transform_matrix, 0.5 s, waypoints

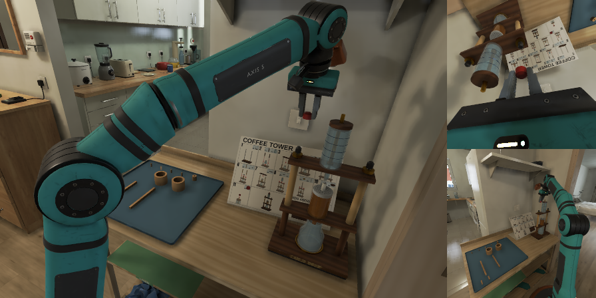R 420 -570 484, 30 -17 -94, 49 87 0, 23. Base. Camera -217 -338 676, 90 -1 -44, 1 -100 4
matrix: -0.817 0.493 0.298 0.420 0.465 0.870 -0.165 -0.570 -0.341 0.003 -0.940 0.484; gripper: 0.023
base: 0.000 0.000 0.000

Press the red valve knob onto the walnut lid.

matrix: -0.817 0.496 0.296 0.389 0.465 0.868 -0.171 -0.649 -0.341 -0.002 -0.940 0.534; gripper: 0.014
